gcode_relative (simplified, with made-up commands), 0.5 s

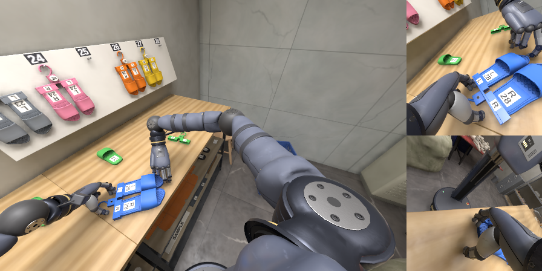R 505 -141 15, 3 10 -99, -94 33 0, 62, tips 15 8 124, 24 89 125, 6 81 125, -10 40 65, -21 38 58. L 519 86 17, -12 -25 -96, -90 44 0, 59, tips 15 -10 125, 23 -85 125, 6 -84 125, -10 -40 66, -21 -39 59. Base. Head -38 40. Camera 117 -52 536, 61 -47 -64, -61 -79 0

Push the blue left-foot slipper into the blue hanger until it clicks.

T1 G91 G1 X-2.2 Y-6.3 Z0.0 A0.0 B0.0 C0.0 S62.7
T1 M100 (index) -0.2 -3.0 -0.1
T1 M100 (middle) 2.2 4.4 0.1
T1 M100 (little) -0.3 1.0 1.2
T2 G91 G1 X0.0 Y0.0 Z0.0 A0.0 B0.0 C0.0 S60.4
T2 M100 (index) 1.9 0.4 0.3
